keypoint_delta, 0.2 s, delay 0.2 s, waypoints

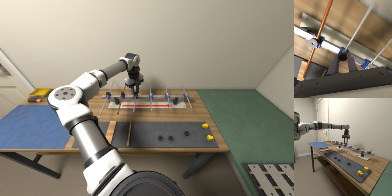R -78 454 563, 1 100 0, 75 0 66, 24. Base. Head 0 42. Camera 1368, 0 67 74, 100 0 0

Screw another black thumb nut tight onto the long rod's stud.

R500500498500499542503499463 B499500500 E502500
